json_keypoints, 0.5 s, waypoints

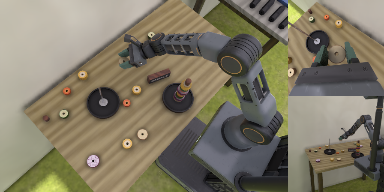R 659 80 164, 57 58 -58, 71 -71 -1, 48. Base. Camera 332 453 1000, 17 -33 -93, -78 -62 8
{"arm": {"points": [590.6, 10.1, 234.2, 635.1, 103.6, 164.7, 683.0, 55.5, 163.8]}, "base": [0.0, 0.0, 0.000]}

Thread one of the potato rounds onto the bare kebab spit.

{"arm": {"points": [559.5, 105.7, 290.4, 598.4, 200.4, 222.2, 640.9, 167.1, 221.6]}}
